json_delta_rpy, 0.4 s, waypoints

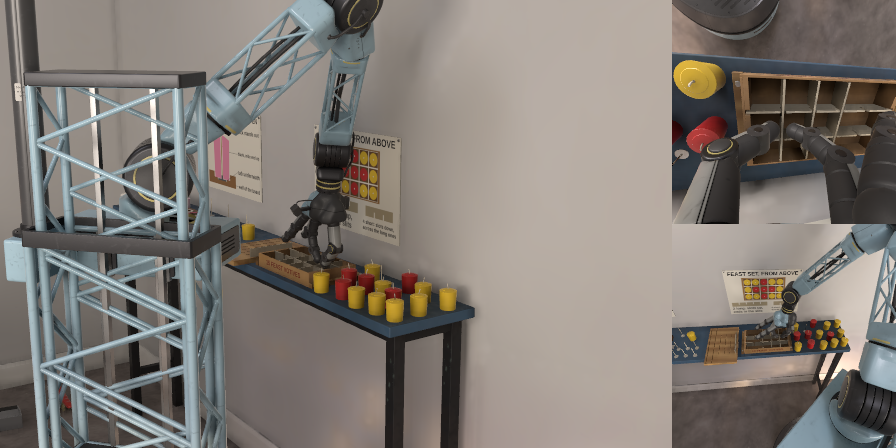R 550 -184 56, 12 13 -98, 63 75 18, 8, tips 0 -18 175, 30 121 160, 0 13 177, -30 123 159. Camera -1497 -779 609, 94 26 -22, 26 -97 0

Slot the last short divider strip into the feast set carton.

{"arm": {"position": {"x": 94.6, "y": 115.5, "z": 16.9}, "rotation": {"roll": -3.1, "pitch": 2.4, "yaw": -0.5}, "grip": 0.06, "thumb": {"thumb_x": 0.0, "thumb_y": 0.5, "thumb_z": 0.7}, "index": {"index_x": 0.0, "index_y": 4.6, "index_z": -3.6}, "middle": {"middle_x": 0.0, "middle_y": 2.4, "middle_z": 1.0}, "ring": {"ring_x": 0.0, "ring_y": 1.8, "ring_z": -1.2}}}
